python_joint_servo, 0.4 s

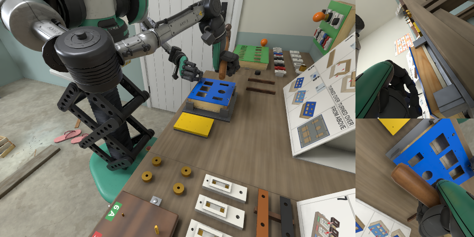R joints 83 21 -74 95 58 -76 -117, 588 49 954, 87 28 -41, -45 11 -88, 0, tips 15 64 96, 21 42 64, 6 41 62, -8 36 60, -19 32 60. L joints -11 54 -21 132 -34 -2 -12, 440 111 878, 98 -11 -14, 10 99 -5, 0, tips 17 -40 106, 20 -50 107, 6 -43 69, -10 -41 62, -21 -40 56. Torso joints 224. Base. Camera 604 -530 1185, -31 72 -62, 92 39 -2
right.servo_j([1.452, 0.363, -1.295, 1.652, 1.014, -1.326, -2.049])
right.gripper.move(0.000)
right.move_thumb(0.015, 0.064, 0.096)
right.move_index(0.021, 0.042, 0.064)
right.move_middle(0.006, 0.041, 0.062)
right.move_ring(-0.008, 0.036, 0.060)
right.move_little(-0.019, 0.032, 0.060)
left.servo_j([-0.200, 0.950, -0.369, 2.308, -0.601, -0.027, -0.215])
left.gripper.move(0.000)
left.move_thumb(0.017, -0.040, 0.106)
left.move_index(0.020, -0.050, 0.107)
left.move_middle(0.006, -0.043, 0.069)
left.move_ring(-0.010, -0.041, 0.062)
left.move_little(-0.021, -0.040, 0.056)
torso.move(0.224)
base.move(0.000, 0.000, 0.000)

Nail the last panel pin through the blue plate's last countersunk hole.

right.servo_j([1.446, 0.369, -1.284, 1.653, 1.031, -1.319, -2.051])
right.move_thumb(0.021, 0.080, 0.070)
right.move_index(0.022, 0.041, 0.063)
right.move_middle(0.007, 0.037, 0.063)
right.move_ring(-0.008, 0.038, 0.053)
right.move_little(-0.018, 0.031, 0.058)
left.servo_j([-0.215, 0.925, -0.361, 2.293, -0.611, -0.002, -0.223])
left.move_thumb(0.018, -0.041, 0.105)
left.move_index(0.020, -0.049, 0.106)
left.move_little(-0.021, -0.040, 0.055)
